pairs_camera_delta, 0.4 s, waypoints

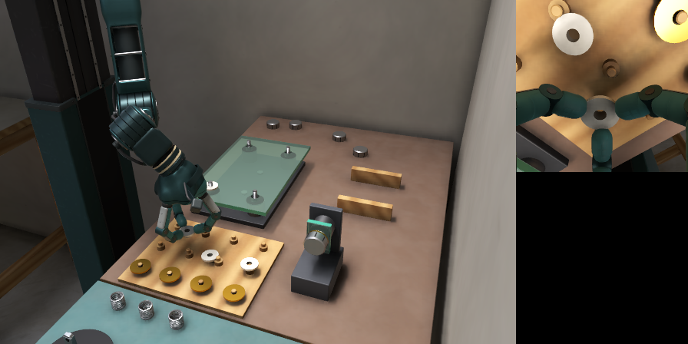R -144 122 939, 3 86 51, -100 0 6, 27, tips 0 -23 136, 18 11 136, -19 11 136. Base. Camera 619, -3 -86 -51

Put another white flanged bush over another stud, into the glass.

position x=+27 y=-73 z=+55 rotation rx=+0.5 ry=-4.6 rz=-2.5 grip=-15 thumb thumb_x=+0 thumb_y=+4 thumb_z=-2 index index_x=-5 index_y=-3 index_z=-3 middle middle_x=+7 middle_y=-5 middle_z=-4
